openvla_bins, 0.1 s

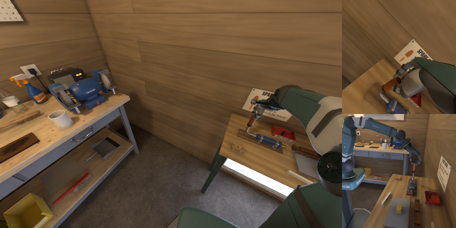R 465 15 627, 1 74 67, 48 -59 65, 11, tips 14 34 123, 24 64 125, 1 57 124. Base. Camera 584, 0 -75 -66

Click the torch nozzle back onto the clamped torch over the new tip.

128 129 129 128 128 128 1 128 128 128 128 128 128 128 128 128 128 128 128
